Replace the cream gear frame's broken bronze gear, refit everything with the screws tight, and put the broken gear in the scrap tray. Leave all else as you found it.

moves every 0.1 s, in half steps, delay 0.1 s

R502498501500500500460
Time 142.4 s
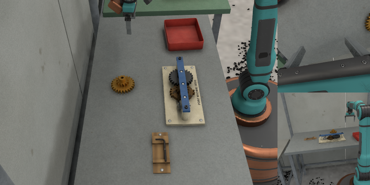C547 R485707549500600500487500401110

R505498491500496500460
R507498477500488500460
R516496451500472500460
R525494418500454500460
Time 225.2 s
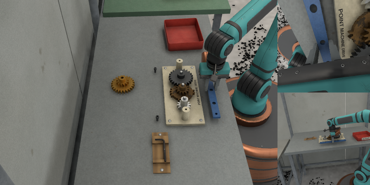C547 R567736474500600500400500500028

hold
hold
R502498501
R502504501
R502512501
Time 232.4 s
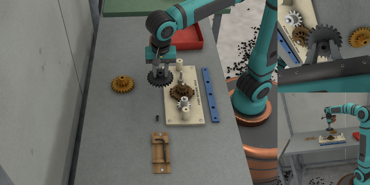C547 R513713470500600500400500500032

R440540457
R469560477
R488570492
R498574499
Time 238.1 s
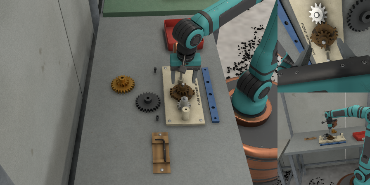C547 R538721471500600500400500500070

R501524503500480500500
R502536501500472500500
R502546501500466500500
R502548501499468502500
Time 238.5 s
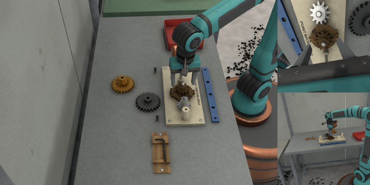C547 R538726471500600500401500486070

R504542501499474502500
R504534501
R504522501500492500500
R502512501
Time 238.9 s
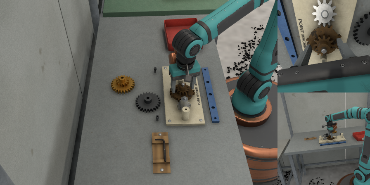C547 R538733471500600500403500475070

hold
R501500503
hold
hold
R502498501500500500460
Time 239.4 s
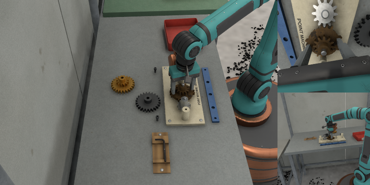C547 R538734471500600500403500474070

R502498501500500500460
R502498501500500500460
R502498501500500500490
R502494501500500500490
R502488501500500500490
R502474501
R502456501
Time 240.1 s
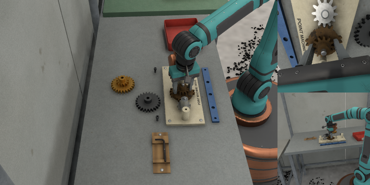C547 R538734471500600500403500474053

R504438501
R502420501
R503416503
R503416505
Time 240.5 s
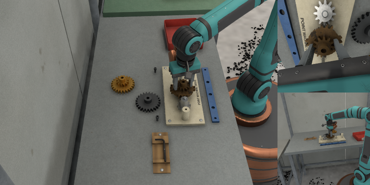C547 R538727471500600501403500474053

R505426518
R505436542
R509452576
R512468611
